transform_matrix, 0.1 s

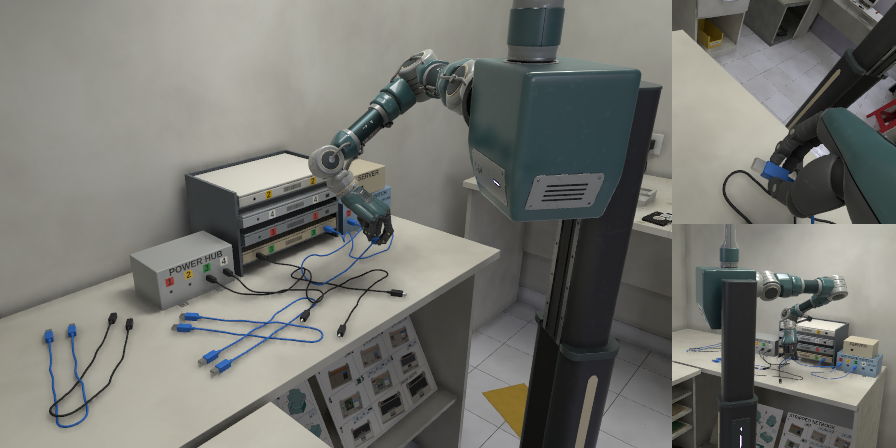R 209 -388 113, -10 -16 -98, -84 54 0, 9, tips 15 36 124, 24 60 125, 6 60 125, -10 43 56, -22 42 51. Base. Camera 425 785 639, -9 -92 -38, -99 11 -1
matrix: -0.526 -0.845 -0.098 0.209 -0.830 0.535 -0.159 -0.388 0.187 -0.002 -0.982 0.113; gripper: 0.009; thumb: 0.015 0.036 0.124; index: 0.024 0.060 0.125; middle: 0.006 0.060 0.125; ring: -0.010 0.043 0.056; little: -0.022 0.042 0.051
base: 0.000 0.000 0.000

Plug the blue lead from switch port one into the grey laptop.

matrix: -0.309 -0.949 -0.060 0.212 -0.931 0.315 -0.187 -0.410 0.196 -0.002 -0.981 0.118; gripper: 0.000; thumb: 0.017 0.059 0.115; index: 0.022 0.048 0.121; middle: 0.005 0.048 0.119; ring: -0.010 0.042 0.056; little: -0.021 0.041 0.052
